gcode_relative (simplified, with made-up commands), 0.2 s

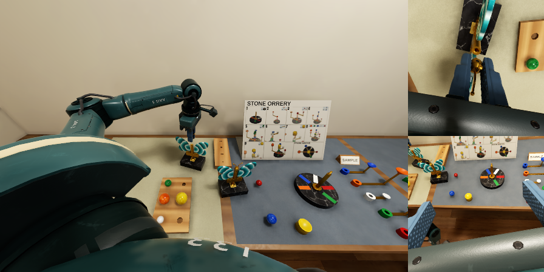R 299 -389 503, 57 65 -51, 77 -63 6, 110. L 413 385 169, -2 5 -100, -93 -36 1, 14. Base. Head 39 39. Camera 96 54 544, 60 49 -63, 63 -77 0

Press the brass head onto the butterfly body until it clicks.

T2 G91 G1 X-0.2 Y0.3 Z-1.2 A0.0 B0.0 C0.0 S0.3
